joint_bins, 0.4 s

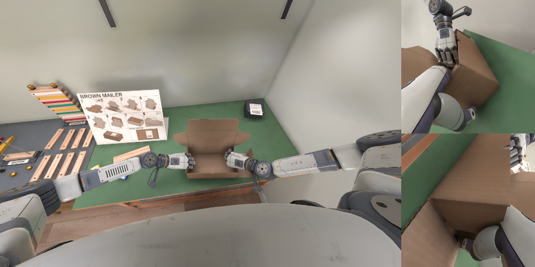R joints 56 62 -121 112 -55 -32 61, 419 -227 20, 71 -13 -70, 19 98 1, 0, tips 12 37 124, 21 49 125, 3 48 123, -12 48 120, -27 48 108. L joints 42 41 -87 97 104 -22 -87, 403 16 21, 25 -34 -90, 22 93 -29, 10, tips 14 -35 122, 21 -59 124, 4 -61 124, -12 -60 122, -28 -62 109. Torso joints 773. Base. Head -9 54. Camera 117 -10 705, 58 -9 -81, -15 -99 0

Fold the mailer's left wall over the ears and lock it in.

128 128 128 128 129 129 128 0 128 128 128 128 128 128 128 128 128 128 128 128 128 128 128 120 125 134 120 135 127 114 0 128 128 128 128 128 128 128 128 128 128 128 128 128 128 128 128 128 128 128 128 128
